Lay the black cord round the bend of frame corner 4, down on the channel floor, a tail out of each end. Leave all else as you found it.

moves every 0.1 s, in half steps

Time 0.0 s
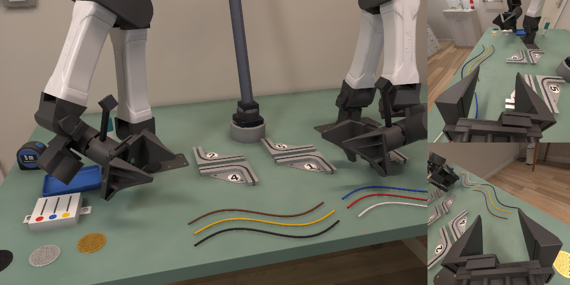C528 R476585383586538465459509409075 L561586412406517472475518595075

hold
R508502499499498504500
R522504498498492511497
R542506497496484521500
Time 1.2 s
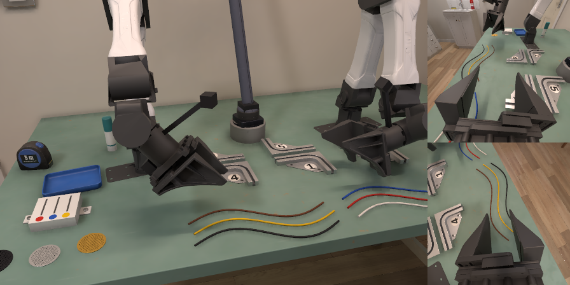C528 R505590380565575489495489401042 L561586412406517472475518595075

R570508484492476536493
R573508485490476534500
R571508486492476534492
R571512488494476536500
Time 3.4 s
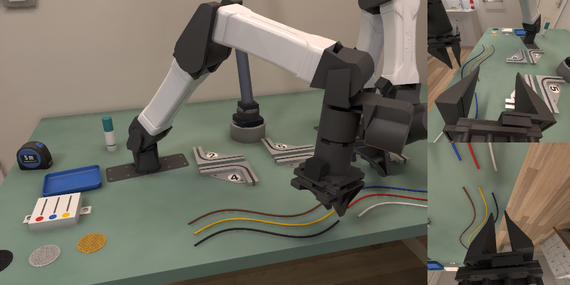C528 R551603371490599492560499420023 L561586412406517472475518595075

R489542508
R489542508
R495534505
R498526502
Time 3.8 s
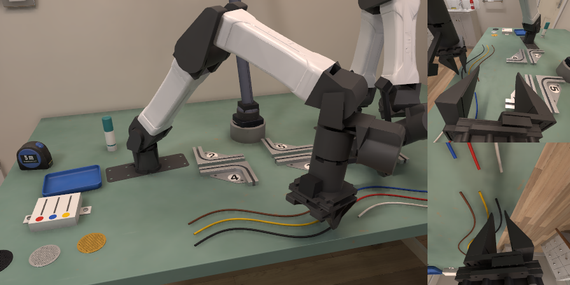C528 R549611372489599493560501420023 L561586412406517472475518595075

R500522502
R500522502
hold
hold
R500522502498498502477
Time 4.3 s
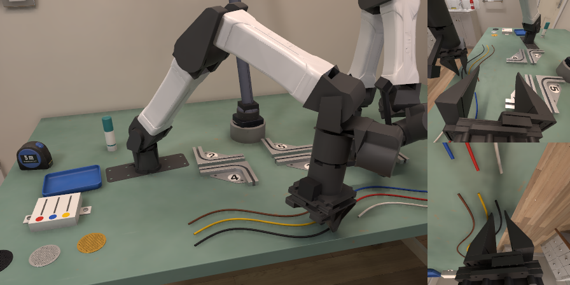C528 R550612372490599492561500420023 L561586412406517472475518595075

hold
hold
hold
hold
hold
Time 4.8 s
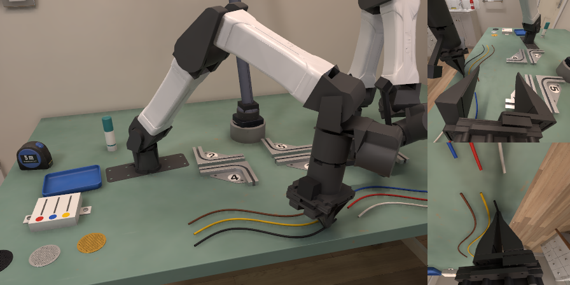C528 R549612373489599493561501421002 L561586412406517472475518595075

R501500496493500493500 L511500496500496500500
R499474494489498486500 L523500492500490500500
R499438494484488480500 L540500487500484500500
R501402492479478475500 L552500485500480500500
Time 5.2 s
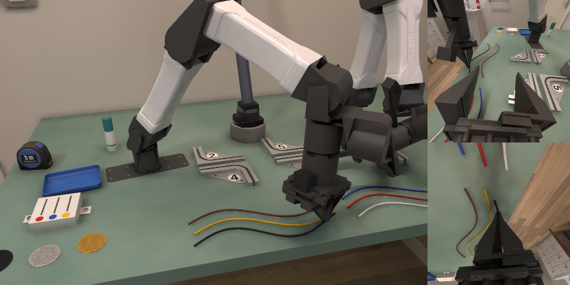C528 R548607372497599487564492424002 L566586410408517465468518593075

R496380490477472474500 L558498484500478500500
R490376492475470474500 L560496483498478500500
R488382492476470478500 L562496483498478500500
R487386494475470482500 L560494483498478500500
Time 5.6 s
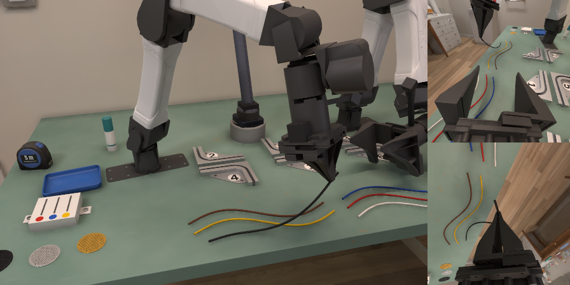C528 R547584371517595473575470442002 L578586406415518451454517587075

R487382494475468486500 L548494486498482500500
R485372495473468486500 L536494488498486500500
R481362493474468488500 L521496494498492500500
R473362495474468492500 L510498498
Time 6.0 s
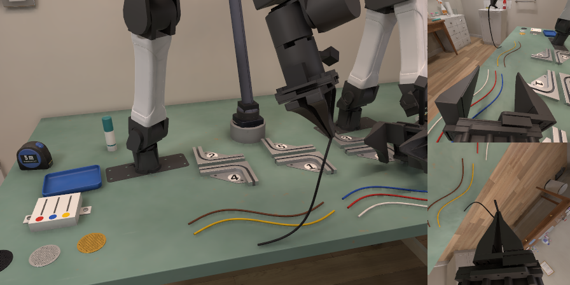C528 R545562370530588463584458465002 L584586404419517444447518583075

R461366495475468496500
R443382498476468502500
R425426501477470508500
R417474504480470514500
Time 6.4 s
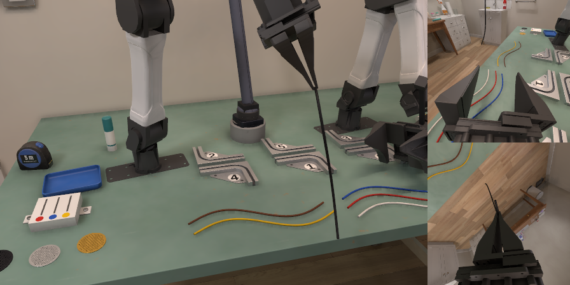C528 R534544370535583457590457491002 L584586404419517444447518583075

R435534511491470516500
R468576514500468514500
R487594517513466516500
R493588517519468517500
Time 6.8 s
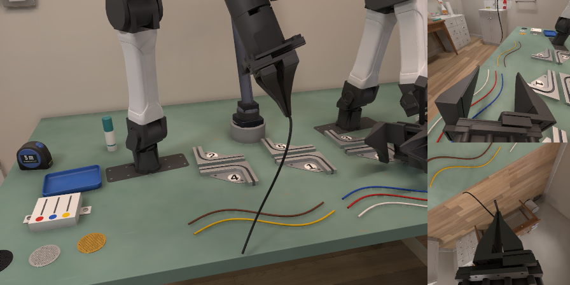C528 R527558373534588467594468511002 L584586404419517444447518583075

R495578519523470516500
R496580521525472518500
R494584525528476521500
R491586530533480525500
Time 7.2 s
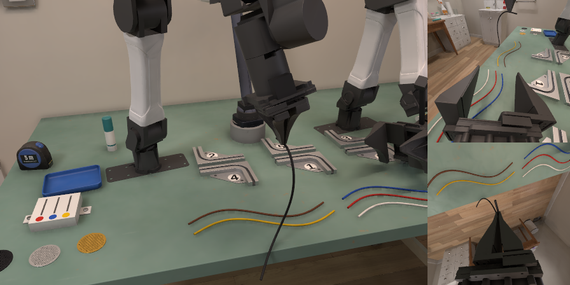C528 R527572377528595487594476523002 L584586404419517444447518583075

R488584535537486524500
R487582541539490524500
R486576545539494524500
R486574547541496523500
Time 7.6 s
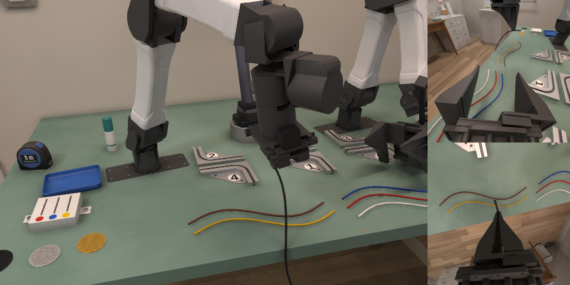C528 R525587384513598512596484524002 L584586404419517444447518583075

R487572551541496523500
R486568557541494525500
R485560564539496526500
R483550564537498524500
